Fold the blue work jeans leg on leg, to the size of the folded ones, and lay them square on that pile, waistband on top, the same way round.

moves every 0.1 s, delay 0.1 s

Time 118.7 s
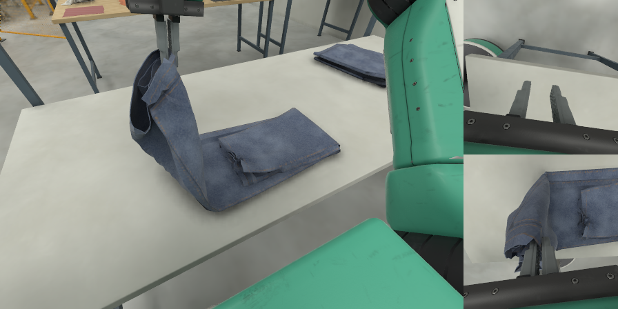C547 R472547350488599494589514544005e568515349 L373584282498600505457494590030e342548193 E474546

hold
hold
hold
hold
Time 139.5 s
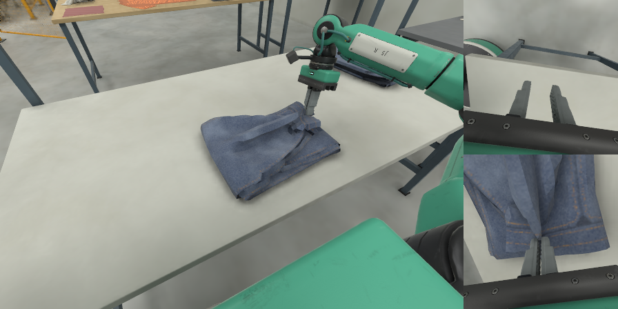C547 R559600386491596474467521592004e625558331 L373583282497600505457494590030e342548193 E474546

R497505513508497501500e499498501
R499503511507498501500e500498500
R499502507505499501500e500499500
R500501503
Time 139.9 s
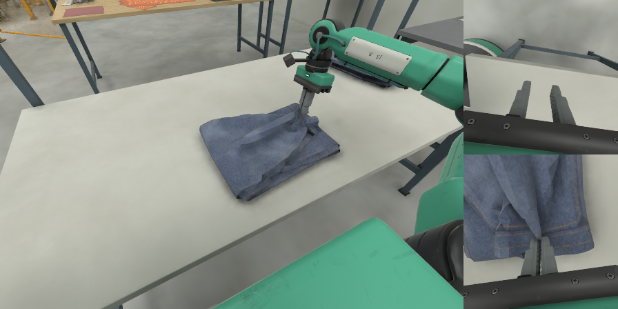C547 R557603393491598485463510592004e624558332 L373584282497600505457494590030e342548193 E474546

R500499501501500500500
hold
hold
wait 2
R501501499502499499500
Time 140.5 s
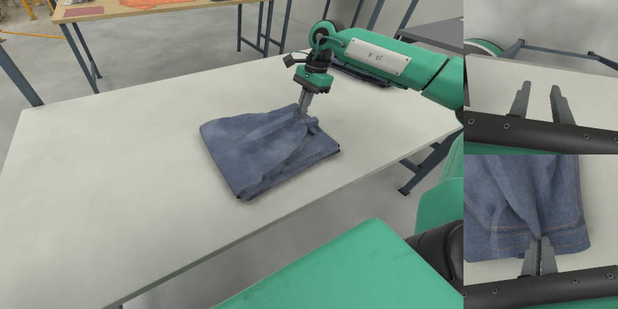C547 R557604394491599487462508592004e624558332 L373584282497600505457494590030e342548193 E474546

R501504499505498499500
R501505499506497498500
R501505499506496498500
R501505499505497497500
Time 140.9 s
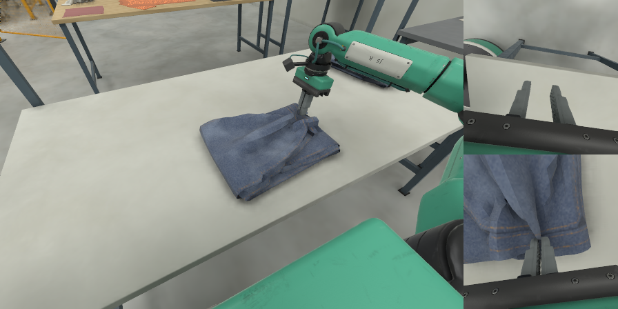C547 R557605394493599492460504592004e625558331 L373584282497600505457494590030e342548193 E474546

R501505500505497497500
R501505500504497497500
R501506499503499497500
R501506499502500497500
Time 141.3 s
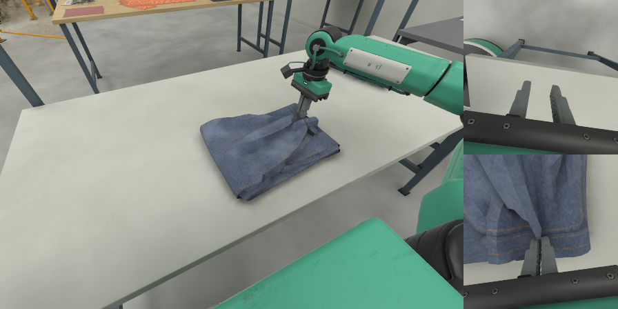C547 R558608394497600498456500590004e626559331 L373584282497600505457494590030e342548193 E474546

R501505499
R500498499500500500500
R501496500
hold
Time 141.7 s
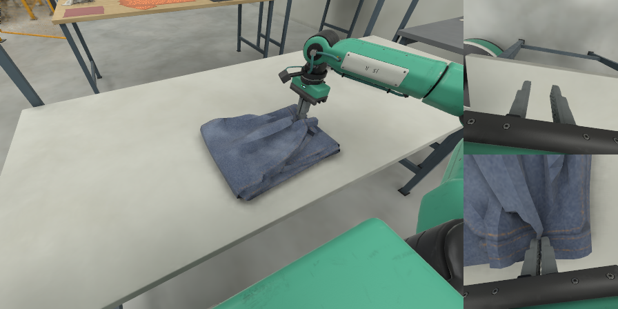C547 R558609394499600500456500590004e626559331 L373584282497600505457494590030e342548194 E474546

hold
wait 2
R501500499501500499510
R501500499501500499503
R500499499501500499504
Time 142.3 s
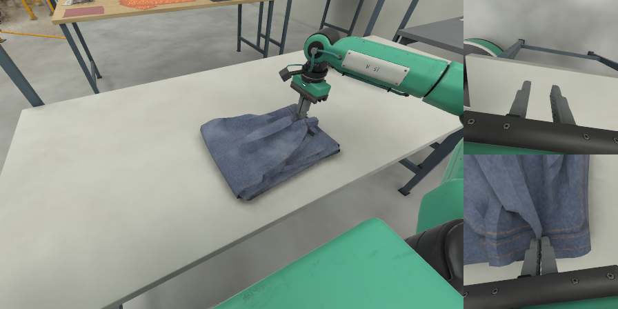C547 R558608394499600500456500590008e626559331 L373584282497600505457494590030e342548193 E474546

R500499499
R500499499500500500500
R501500500
R501500500500500500509
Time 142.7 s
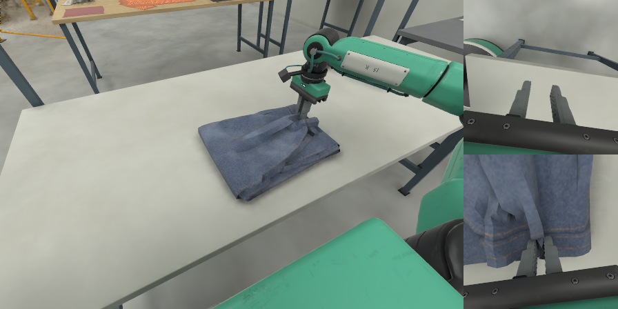C547 R558608394500600500456500590012e626559331 L373584282497600505457494590030e342548193 E474546

hold
hold
hold
hold
hold
R500500499
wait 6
R501500499
hold
hold
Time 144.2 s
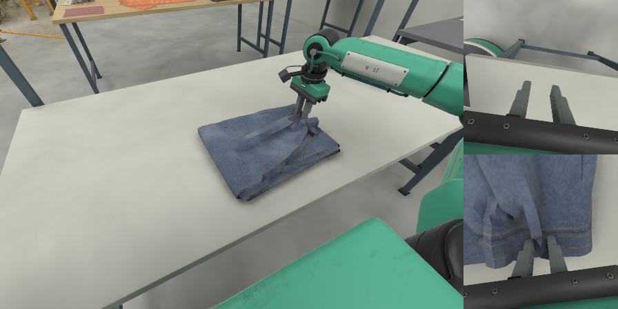C547 R558609394500600500456500590021e626559331 L373584282497600505457494590030e342548193 E474546

hold
hold
hold
R500500499
hold
hold
hold
hold
hold
hold
hold
hold
hold
hold
R500500499
hold
hold
hold
R501500499
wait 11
R500500499
hold
hold
hold
R501500499500500500508
hold
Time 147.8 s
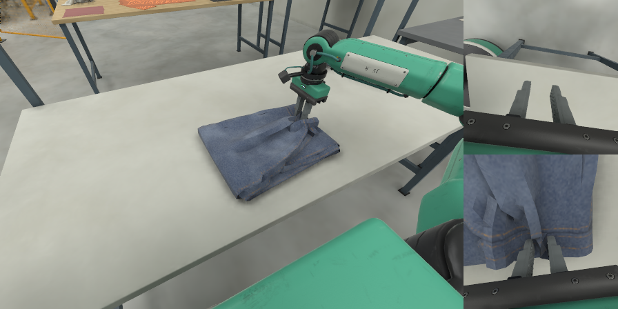C547 R558609394500600500456500590021e626559331 L373584282497600505457494590030e342548193 E474546

R500499500
R500498500
hold
hold
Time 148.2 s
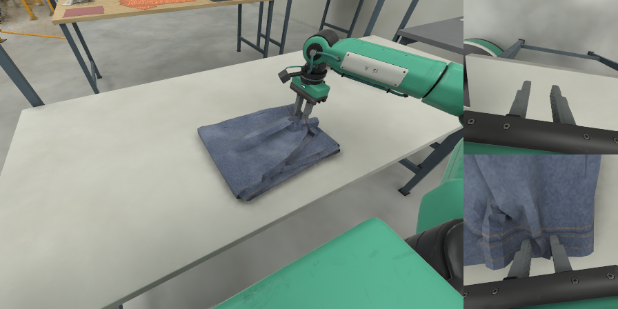C547 R558609394500600500456500590029e626559331 L373584282497600505457494590030e342548193 E474546

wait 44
R501499499500500500508
hold
hold
hold
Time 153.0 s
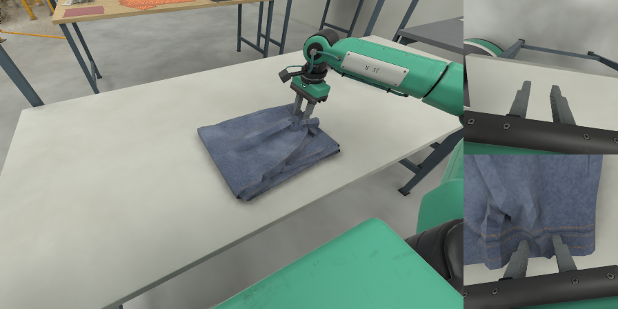C547 R558609394500600500456500590036e626559331 L373584282497600505457494590030e342548193 E474546

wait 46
R500499499500500500508
hold
hold
hold
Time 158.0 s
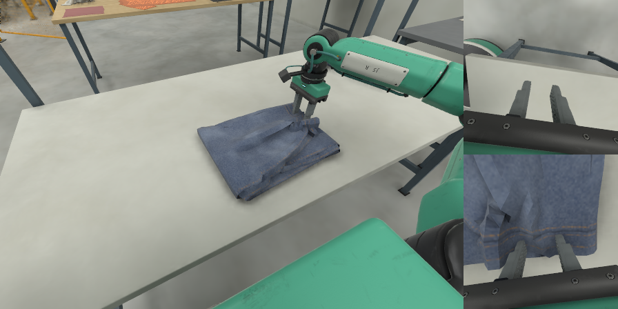C547 R558609394500600500456500590044e626559331 L373584282497600505457494590030e342548193 E474546

R500499499500500500506
hold
hold
hold
R501500499
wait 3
R500495499
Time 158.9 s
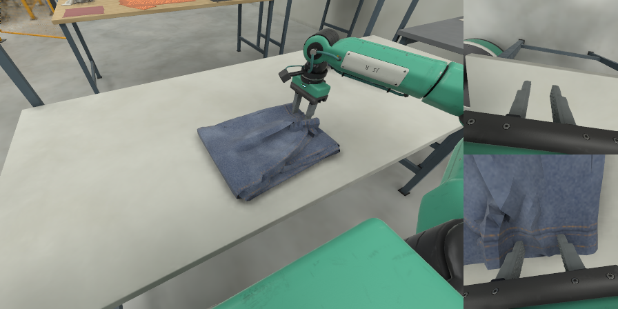C547 R558609394500600500456500590050e626559331 L373584282497600505457494590030e342548193 E474546

R501489500
R501482500
R501476499500502500500
R500470499500504500500
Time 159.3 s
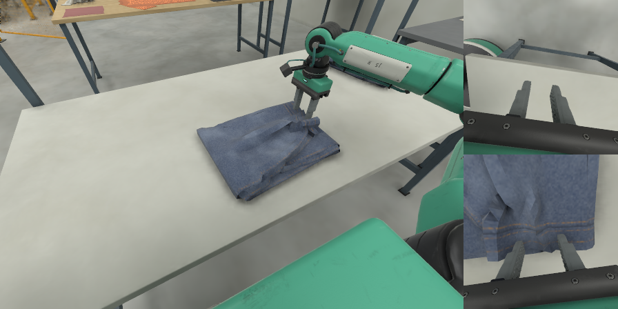C547 R558604394500600500456500590050e625558331 L373584282497600505457494590030e342548193 E474546

R499467498500506500500
R497467496500509500500
R495467494500512500503
R493470493500514500500
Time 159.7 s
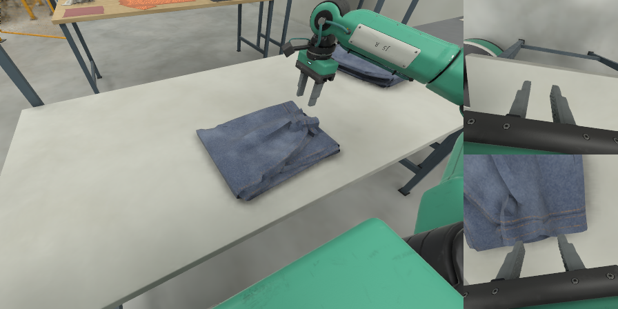C547 R557591393500600500466500594050e624556332 L373584282497600505457494590030e342548193 E474546

R492473491500515500500
R491477490500516500500
R491481490500516500500
R492484491500515499500e494490504
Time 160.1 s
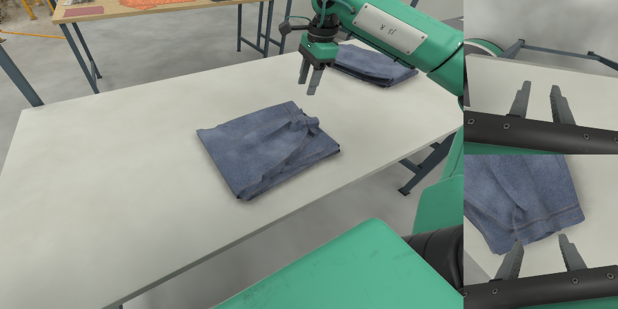C547 R554580390500600500488500599053e622553333 L373584282497600505457494590030e342548193 E474546

R493487492500512500500
R494490493500509500500
R496494495500507500500
hold
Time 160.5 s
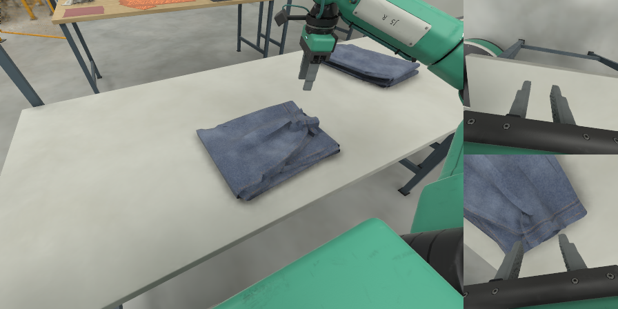C547 R551575387500600500506500600053e621550334 L373584282497600505457494590030e342548193 E474546

hold
hold
R499499496500501500500 L504499505500501499500
R497499492500503499500 L508498511500503498503
R494498488501505498500 L514498520499506498500
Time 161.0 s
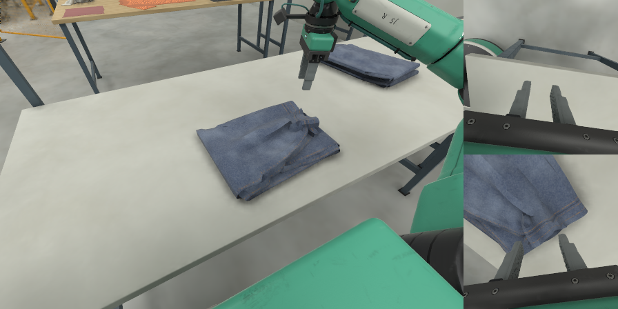C547 R550575387500600500507500600053e621550334 L373584283498600505457495590030e342548194 E474546

R492498484503507498500 L518497526499508497500
R490498481504508497500 L522497533500511496500
R489498478504509497503 L525496537500513495503e502486543
R487498477504510496500 L527497538500514495500e504486545
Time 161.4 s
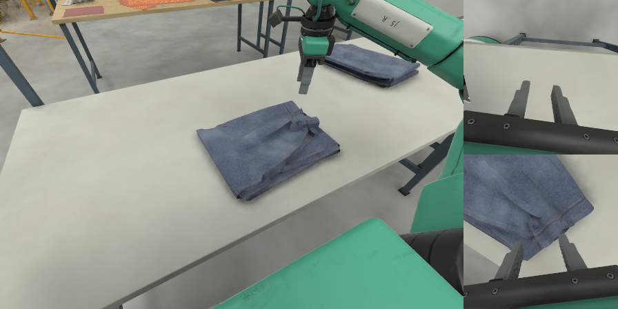C547 R547575381504600504516496599053e621549334 L380583293503600504468497595033e342543207 E474546

R486499476505511496500 L529497539501514495500e506489545
R485499475505510496500 L529498538502515495500e507493543
R485498475506510496500 L530498537502515494505e509495543
R484497475506510495500e487484507 L531498536502515494500e510497542
